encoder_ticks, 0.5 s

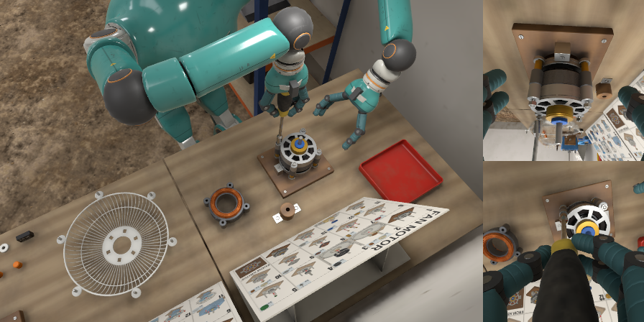R joints 140 48 -81 93 118 -95 9, 462 -21 254, 1 0 -100, 39 92 1, 15, tips 0 -17 145, 12 15 146, -12 16 146. L joints 123 70 -98 91 -41 62 19, 534 111 125, -12 -56 -82, 97 -23 1, 105, tips 0 61 146, 12 -60 147, -12 -61 147. Torso joints 386. Base. Camera 777 -405 930, -37 29 -88, 66 75 -3
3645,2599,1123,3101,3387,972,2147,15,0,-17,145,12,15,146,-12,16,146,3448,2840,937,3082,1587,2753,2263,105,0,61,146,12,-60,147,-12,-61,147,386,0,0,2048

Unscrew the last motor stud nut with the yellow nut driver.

3732,2605,997,3104,3458,1047,2886,0,0,4,135,12,-1,139,-12,-1,139,3448,2840,937,3082,1587,2753,2263,105,0,62,146,12,-61,147,-12,-61,147,386,0,0,2048
